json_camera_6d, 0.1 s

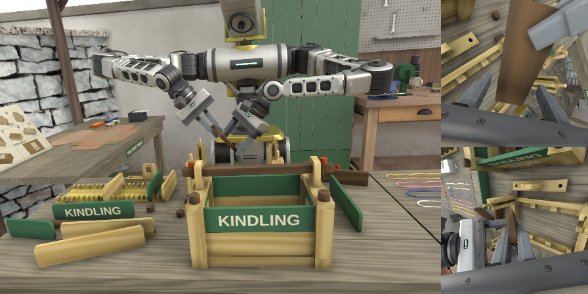R -9 -46 840, 68 72 17, -73 68 6, 11. L 36 -9 903, -57 77 29, -53 -62 58, 75. Base. Camera 433, -7 -95 -30
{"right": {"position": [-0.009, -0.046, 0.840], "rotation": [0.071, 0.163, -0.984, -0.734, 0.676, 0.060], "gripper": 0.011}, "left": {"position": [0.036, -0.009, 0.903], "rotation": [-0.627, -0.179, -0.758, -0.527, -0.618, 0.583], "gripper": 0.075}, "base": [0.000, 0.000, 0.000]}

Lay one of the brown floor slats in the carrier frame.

{"right": {"position": [-0.009, -0.046, 0.840], "rotation": [0.070, 0.164, -0.984, -0.734, 0.677, 0.060], "gripper": 0.000}, "left": {"position": [0.036, -0.010, 0.902], "rotation": [-0.630, -0.172, -0.757, -0.531, -0.616, 0.582], "gripper": 0.035}, "base": [0.000, 0.000, 0.000]}
